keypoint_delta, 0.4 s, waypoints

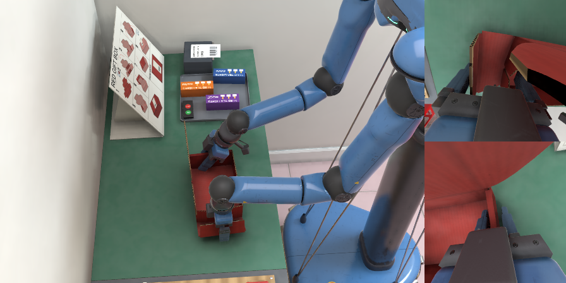R -71 1505 1146, -53 85 -6, -13 -1 99, 30. L -9 1485 901, -2 99 14, -12 -14 98, 94. Base. Camera 1529, -2 77 64, 100 3 0

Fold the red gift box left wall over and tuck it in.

R504506502491496528499497469 L500501500500500500500500500 B500500500
